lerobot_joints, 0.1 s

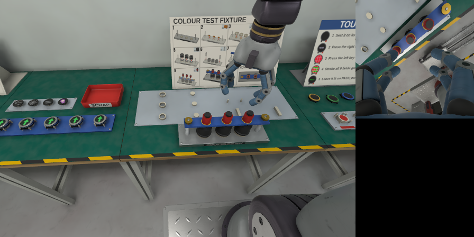R joints 3 -4 130 0 54 126, 627 -17 246, 0 -1 -100, -62 -79 1, 59, tips 18 -38 146, 18 37 146, -18 38 147, -18 -38 147. Torso joints 384. Base. Head -4 51. Camera 298 185 546, 63 -4 -78, -7 -100 0
{"j1.pos": 2.7, "j2.pos": -4.2, "j3.pos": 130.3, "j4.pos": -0.4, "j5.pos": 54.0, "j6.pos": 125.7, "grip.pos": 47, "thumb_x.pos": 18.0, "thumb_y.pos": -37.8, "thumb_z.pos": 146.4, "index_x.pos": 18.4, "index_y.pos": 37.3, "index_z.pos": 146.2, "middle_x.pos": -18.4, "middle_y.pos": 37.6, "middle_z.pos": 146.8, "ring_x.pos": -18.4, "ring_y.pos": -37.7, "ring_z.pos": 146.8, "t1.pos": 384.1, "forward.pos": 0.0, "left.pos": 0.0, "turn_left.pos": 0.0, "pan.pos": -3.8, "tilt.pos": 50.8}

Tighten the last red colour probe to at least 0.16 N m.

{"done": true}
